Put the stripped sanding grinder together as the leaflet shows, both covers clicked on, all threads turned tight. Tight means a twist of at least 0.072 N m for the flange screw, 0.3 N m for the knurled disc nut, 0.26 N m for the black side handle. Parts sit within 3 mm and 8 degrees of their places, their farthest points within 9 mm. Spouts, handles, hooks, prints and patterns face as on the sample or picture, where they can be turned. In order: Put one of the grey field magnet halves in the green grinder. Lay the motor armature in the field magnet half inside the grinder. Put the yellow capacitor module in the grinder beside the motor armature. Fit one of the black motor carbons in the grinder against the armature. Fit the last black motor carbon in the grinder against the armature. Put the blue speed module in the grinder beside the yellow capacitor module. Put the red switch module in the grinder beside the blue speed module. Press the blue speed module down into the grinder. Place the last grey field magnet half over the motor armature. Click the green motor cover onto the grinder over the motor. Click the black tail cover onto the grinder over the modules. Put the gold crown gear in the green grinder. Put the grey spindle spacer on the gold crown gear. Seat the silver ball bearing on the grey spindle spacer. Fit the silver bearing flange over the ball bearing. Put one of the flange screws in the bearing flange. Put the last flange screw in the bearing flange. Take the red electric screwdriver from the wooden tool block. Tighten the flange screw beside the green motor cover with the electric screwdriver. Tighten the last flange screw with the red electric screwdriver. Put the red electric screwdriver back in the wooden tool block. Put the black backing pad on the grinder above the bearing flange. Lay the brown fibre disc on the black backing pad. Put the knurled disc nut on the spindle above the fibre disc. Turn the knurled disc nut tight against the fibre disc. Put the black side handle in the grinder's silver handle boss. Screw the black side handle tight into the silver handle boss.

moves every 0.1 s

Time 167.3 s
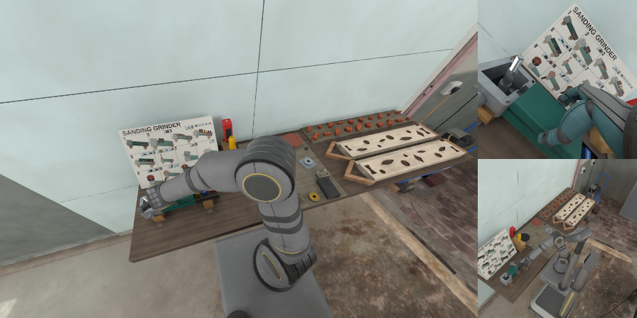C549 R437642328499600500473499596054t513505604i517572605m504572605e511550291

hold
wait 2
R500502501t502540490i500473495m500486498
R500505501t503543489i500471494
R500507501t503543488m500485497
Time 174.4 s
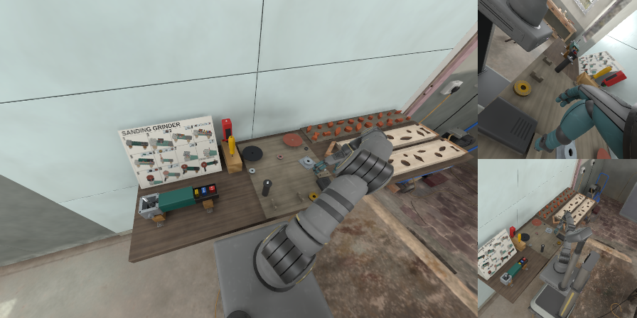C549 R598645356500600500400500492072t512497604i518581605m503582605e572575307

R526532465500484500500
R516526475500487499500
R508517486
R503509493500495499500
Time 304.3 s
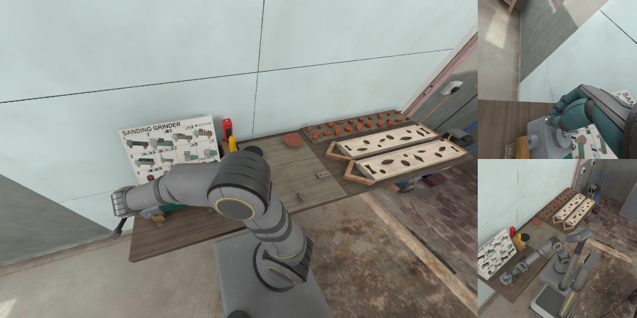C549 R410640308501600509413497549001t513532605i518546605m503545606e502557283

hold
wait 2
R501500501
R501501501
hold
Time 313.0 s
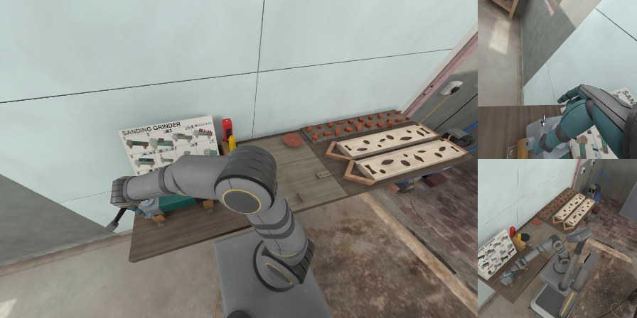C549 R410636308500600500413500550050t513495604i513580605m505537563e505556285

R502508504500514500500t500512488i500489487
R502511504500518500500t500511487i500490491
R502512505500521500500t501511492i501490495
R502512505500521500500t501511496i501490499
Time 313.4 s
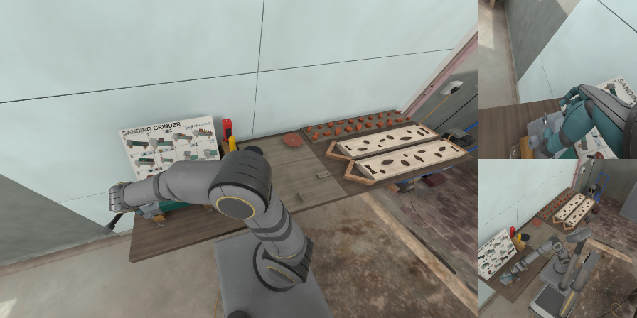C549 R410638309500600500423500563028t513510592i513566592m505536563e502557283

R502511506500520500500t501510499i501489500
R502510505500518500500t501511499i501495500
R502509504500514500500i501495500
R502507503500510500500t499497499i500498499m500500499
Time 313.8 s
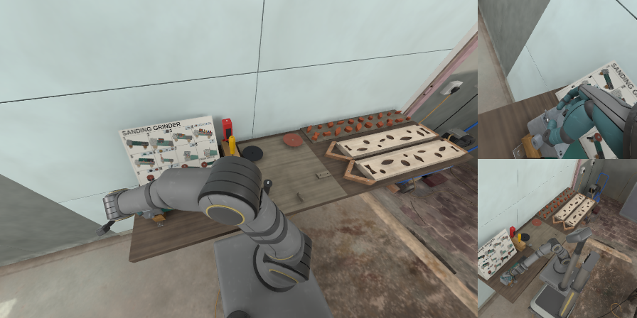C549 R410642310500600500437500577012t514522591i515557592m505536563e499559282

Rt499494500i500498500m500500499
R501502501t500499500i500499500m500501500
Rm500500501
Rt501504500i500499500
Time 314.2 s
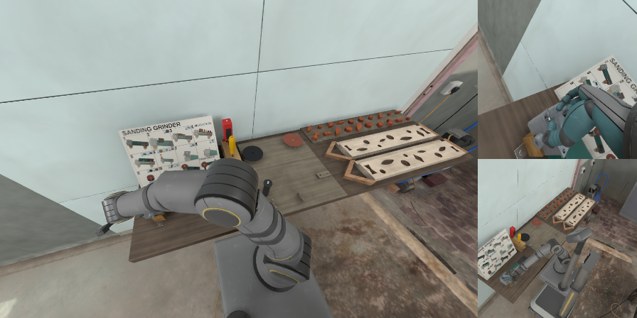C549 R411643311500600500440500580013t514520591i515555592m505537562e498559282

Rt501504500
Rt500502499i500497499m500500499
Rt500501500i500499500m500500499
Ri500499500
Rt500501500i500501500
Rt500501500m500500501
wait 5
R500504500500502500500
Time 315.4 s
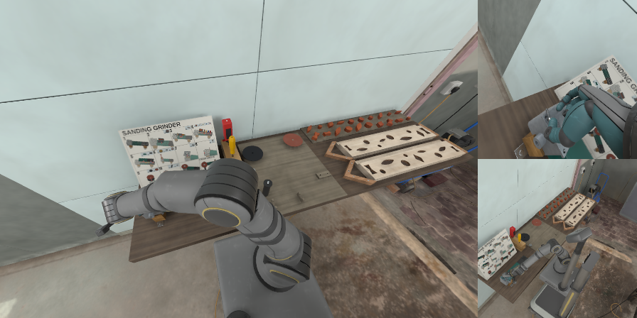C549 R411643311500600500440500580009t515524590i515554591m505536563e498559282

R499508500500503500500
R499511500500504500500
R499510501
R500506501
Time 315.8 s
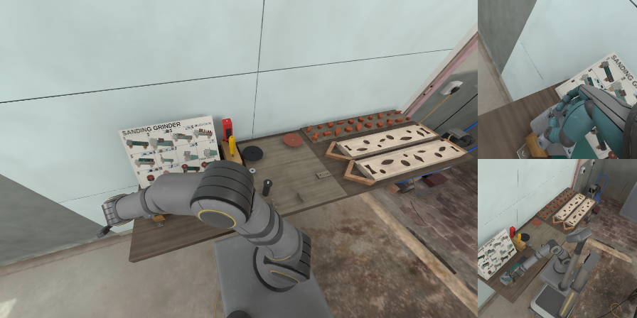C549 R410646311500600500443500582009t515524590i515554591m505536563e496561281

hold
hold
hold
hold
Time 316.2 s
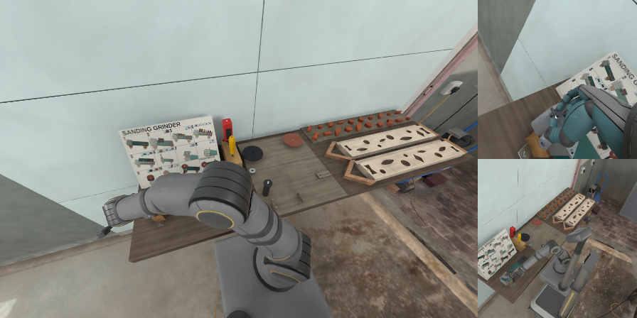C549 R410647311500600500443500582008t515524590i515554591m505536563e495561281

hold
R501500500
hold
R501501500
R501501501
Rt500502500i500498501
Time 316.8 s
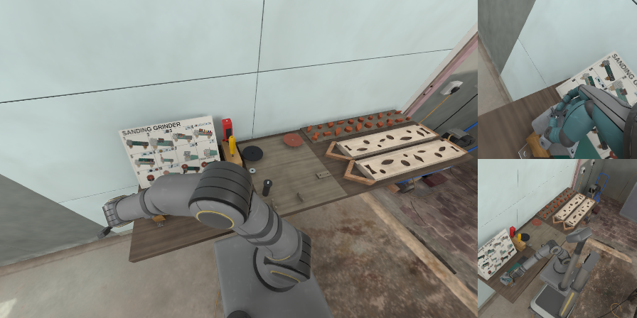C549 R410647310500600500443500582008t515524590i515554591m505536563e495561281

Rt500505500i500496501
hold
Ri500495500
Ri500495500
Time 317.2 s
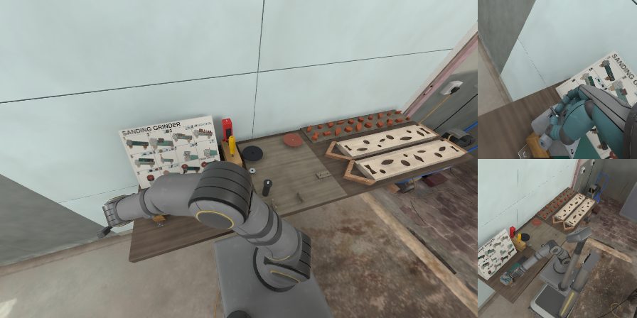C549 R410647311500600500443500582002t515529590i515550591m505536563e495561281

Rt500501500
Rt500502500i500496501
Rt500499500i500500501
Rt500501499i500499499m500500499
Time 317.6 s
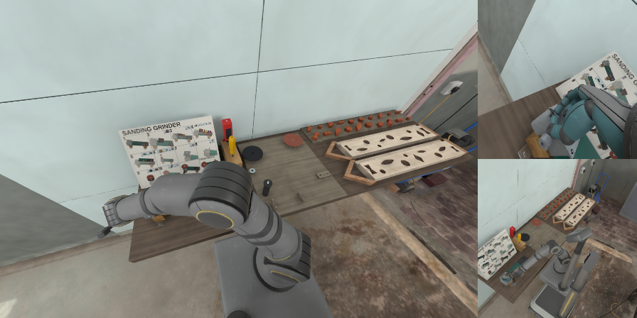C549 R410647311500600500443500582000t515529591i516546592m505536563e495561281

Ri500499499m500500497
R501500500t500503499i500497499
Rm500500497
Rm500500497
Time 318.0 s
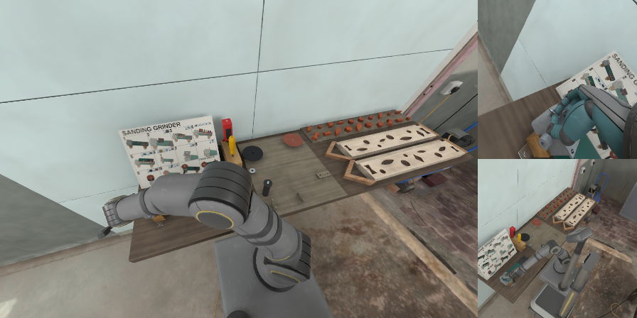C549 R410647310500600500443500582000t515530590i516546591m505536560e495561281

hold
Ri500499500m500500498
Rt500502500
hold
